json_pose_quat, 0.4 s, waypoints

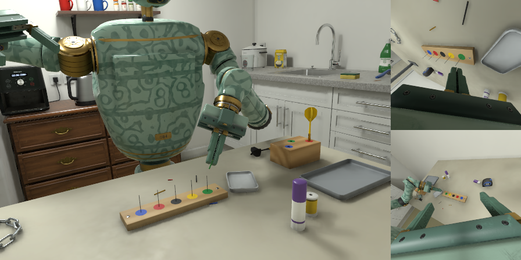R 432 -336 346, 60 59 -54, 63 -77 -14, 110. L 536 4 85, 39 -52 -76, 39 84 -38, 2. Camera 1118 -274 339, -89 37 -27, 39 92 -6
{"right": {"position": [0.432, -0.336, 0.346], "rotation": [0.216, -0.837, -0.265, -0.427], "gripper": 0.110}, "left": {"position": [0.536, 0.004, 0.085], "rotation": [0.250, 0.145, 0.926, -0.243], "gripper": 0.002}}

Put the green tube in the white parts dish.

{"left": {"position": [0.527, 0.027, 0.075], "rotation": [0.154, -0.195, 0.922, -0.296], "gripper": 0.000}}
